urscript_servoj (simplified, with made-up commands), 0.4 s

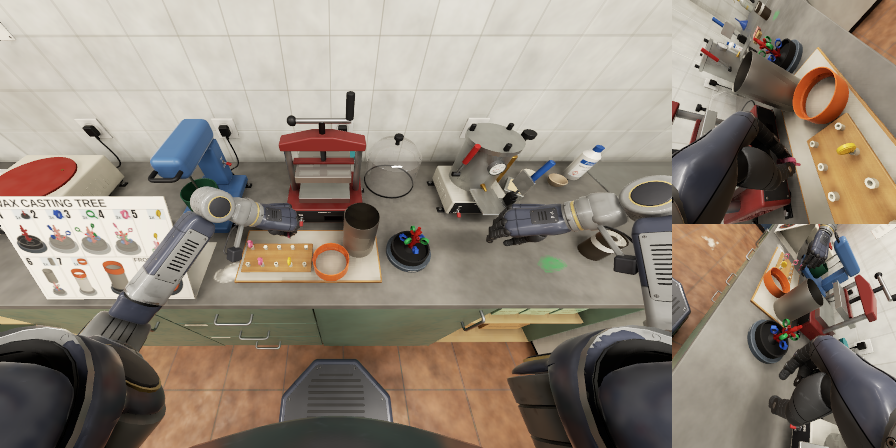R joints 87 63 -65 87 97 -95 -86, 411 -408 172, 23 -4 -97, 20 98 0, 13, tips 15 27 125, 15 67 125, 6 43 74, -10 40 66, -22 39 59. L joints 58 46 -75 101 69 -71 -59, 481 136 106, 31 1 -95, -13 99 -4, 0, tips 15 -41 124, 17 -52 125, 6 -43 69, -10 -40 61, -21 -40 55. Torso joints 667. Base. Head 0 53. Camera 107 -1 641, 61 0 -80, 0 -100 0
right: servoj([1.5153, 1.0943, -1.1355, 1.5183, 1.6890, -1.6623, -1.4990])
right: rq_move(222)
right: set_thumb([0.015, 0.027, 0.125])
right: set_index([0.015, 0.067, 0.125])
right: set_middle([0.006, 0.043, 0.074])
right: set_ring([-0.010, 0.040, 0.066])
right: set_little([-0.022, 0.039, 0.059])
left: servoj([1.0142, 0.8101, -1.3120, 1.7610, 1.2057, -1.2446, -1.0228])
left: rq_move(255)
left: set_thumb([0.015, -0.041, 0.124])
left: set_index([0.017, -0.052, 0.125])
left: set_middle([0.006, -0.043, 0.069])
left: set_ring([-0.010, -0.040, 0.061])
left: set_little([-0.021, -0.040, 0.055])
set_torso([0.667])
set_base([0.000, 0.000, 0.0000])
set_head([-0.0003, 0.9182])

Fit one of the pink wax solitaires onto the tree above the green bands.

right: rq_move(221)
right: set_thumb([0.015, 0.026, 0.124])
right: set_index([0.015, 0.066, 0.126])
right: set_little([-0.021, 0.039, 0.059])
left: servoj([1.0061, 0.8253, -1.2960, 1.7685, 1.2169, -1.2589, -1.0090])
left: set_thumb([0.016, -0.048, 0.122])
left: set_index([0.018, -0.045, 0.123])
left: set_middle([0.006, -0.044, 0.067])
left: set_ring([-0.010, -0.041, 0.060])
left: set_little([-0.021, -0.040, 0.054])
set_head([-0.0013, 0.9173])
